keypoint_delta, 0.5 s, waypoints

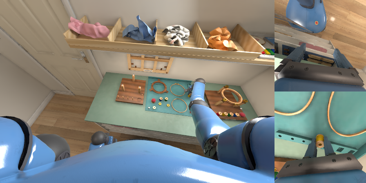R 548 809 487, 16 99 7, -37 0 93, 26. L -212 788 60, 0 100 0, -100 0 0, 94. Base. Camera 1665, 0 84 55, 100 0 0

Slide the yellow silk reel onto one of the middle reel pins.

R474481498498500512500500494 B500500500
